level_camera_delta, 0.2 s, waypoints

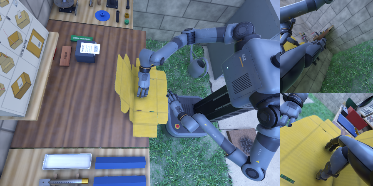R 159 858 389, -1 100 -2, -1 -2 -100, 80, tips 17 -3 123, 28 93 125, 6 94 124, -17 95 121. L 368 963 332, -22 89 40, 41 45 -79, 28, tips 58 -103 74, 33 -142 97, 6 -153 102, -22 -144 97. Base. Camera 1636, 15 91 38, 99 -16 0

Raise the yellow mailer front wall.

R500511502498500499485t500505501i500501500m500500501r500500500 L499499500500500500499t500500500i500499500m500500500r500501501
